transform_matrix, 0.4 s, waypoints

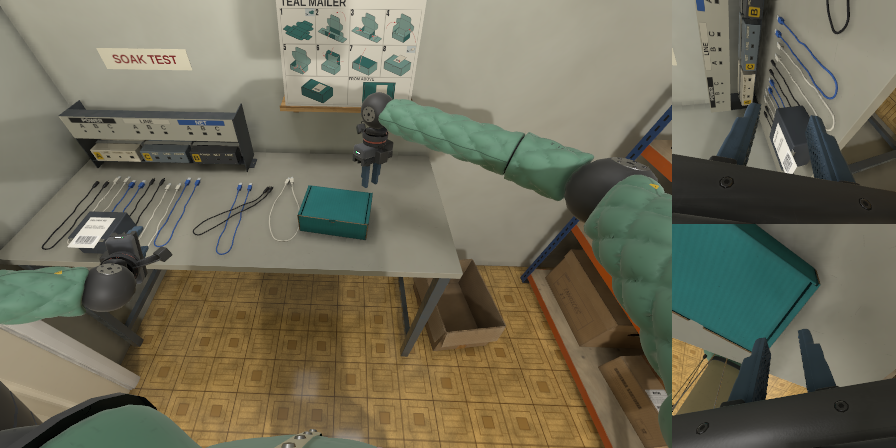R 837 44 158, -17 -1 -98, 71 -69 -12, 28. L 505 584 159, 80 44 -40, -42 -6 -91, 44. Base. Head 10 48. Camera 140 20 737, 66 12 -75, 18 -98 0
right matrix: 0.678 0.714 -0.175 0.837 0.725 -0.689 -0.006 0.044 -0.124 -0.123 -0.985 0.158; gripper: 0.028
left matrix: 0.426 -0.420 0.801 0.505 -0.894 -0.059 0.445 0.584 -0.139 -0.906 -0.400 0.159; gripper: 0.044
base: 0.000 0.000 0.000
head: 0.183 0.833

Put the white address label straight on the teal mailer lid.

right matrix: 0.677 0.715 -0.174 0.837 0.725 -0.689 -0.006 0.044 -0.124 -0.123 -0.985 0.159
left matrix: 0.458 -0.420 0.783 0.456 -0.876 -0.063 0.478 0.724 -0.152 -0.905 -0.397 0.154
